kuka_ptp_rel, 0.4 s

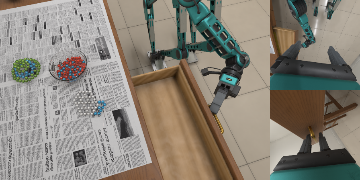R joints 45 -1 -56 32 -45 -73 31, 651 -233 669, 67 -71 -20, 0 27 -96, 28. L joints 124 -2 -93 69 -56 98 -107, 402 -79 1053, 0 0 -100, 0 100 0, 94. Torso joints 74. Camera 753 -544 1253, -40 11 -91, 28 96 0

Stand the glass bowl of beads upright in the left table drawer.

R: PTP_REL {A1 -4.02, A2 3.00, A3 0.16, A4 13.78, A5 0.27, A6 -6.76, A7 -5.79}
